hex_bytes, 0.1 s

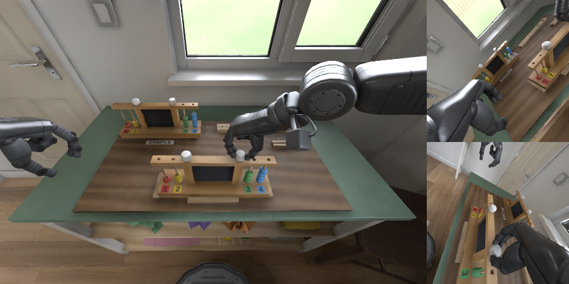R 72 310 255, 0 100 1, -89 0 45, 20, tips 15 29 124, 24 64 125, 6 64 125, -10 43 56, -22 42 51. L -328 267 199, 0 100 0, -26 0 -97, 37, tips 15 -20 124, 24 -72 125, 6 -73 125, -10 -40 66, -22 -39 59. Base. Head 0 37. Camera 491, 0 72 69, 100 0 0

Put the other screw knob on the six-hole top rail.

7FD7F98007FE7FF98FF238008008008008008008008008008008008008008008008008008008008008009B7800800800800800800800800800800800800800800800800800800800800
